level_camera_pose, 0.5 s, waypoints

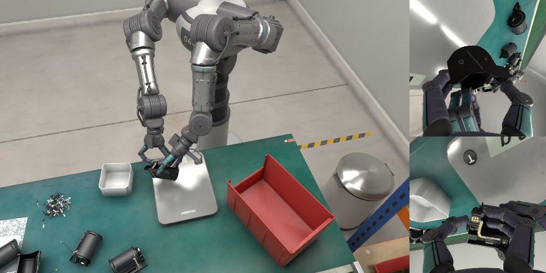R -142 769 504, -2 87 -49, 99 -4 -11, 20, tips 0 -16 84, 8 15 85, -8 15 85. L -109 755 477, -58 71 -40, -36 -66 -65, 51, tips 0 32 96, 8 -31 97, -8 -30 97. Camera 1613, 0 79 62, 100 0 0
R465692376498587451599496489020t500500500i500500500m500500500 L473689369442571460464434435051t500500500i500500500m500500500

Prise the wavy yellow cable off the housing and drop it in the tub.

R465692376498587451599496489008t500505500i500493500m500493500 L473689369442571460464434435036t500476495i500523496m500522496
